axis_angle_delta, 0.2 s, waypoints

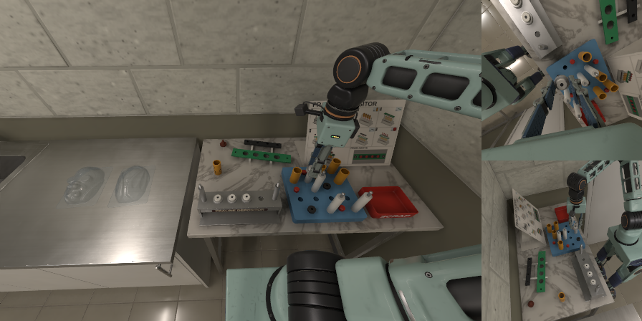R 338 -100 248, 1 -1 -100, 96 -29 1, 34. Base. Camera -1 132 647, 68 -2 -74, -3 -100 0

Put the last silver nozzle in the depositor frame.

position: -0.4 10.1 0.6; rotation: 0.04 0.00 1.00 11.4; gripper: 2.7
base: 0.0 0.0 0.0
